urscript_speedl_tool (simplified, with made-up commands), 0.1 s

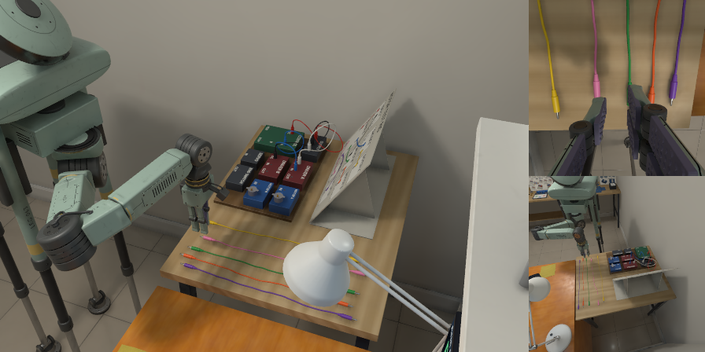R -171 965 1027, 1 100 0, -37 0 -93, 21. Base. Camera 1059, 0 61 79, 100 0 0

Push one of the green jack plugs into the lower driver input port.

speedl(in_tool([-0.006, 0.052, 0.136, 0.03, -0.03, -0.03]), a=5)
rq_move(211)
set_base([0.000, 0.000, 0.00])
